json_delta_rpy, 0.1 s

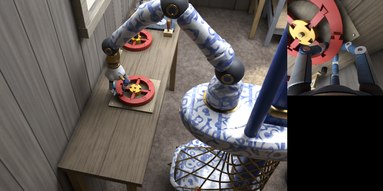R 536 0 46, -3 2 -100, 93 36 -2, 29, tips 0 -27 147, 18 11 146, -16 11 145. Base. Camera 173 880 1047, 17 -65 -74, -97 -24 -2

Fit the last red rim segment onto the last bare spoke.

{"arm": {"position": {"x": 0.2, "y": 0.2, "z": -3.4}, "grip": 0.09}}
